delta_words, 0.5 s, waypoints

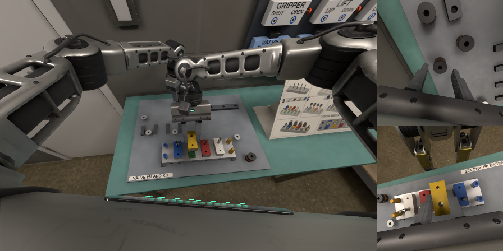R 11 372 188, 5 85 -52, -100 1 -9, 29. L -51 442 464, 0 100 0, -43 0 -90, 48. Base. Head 4 57. Camera 1330, 0 84 54, 100 0 0

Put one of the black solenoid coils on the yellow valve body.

R right 1 down 24 away 1 close 29 L left 1 down 31 away 1 B499500500
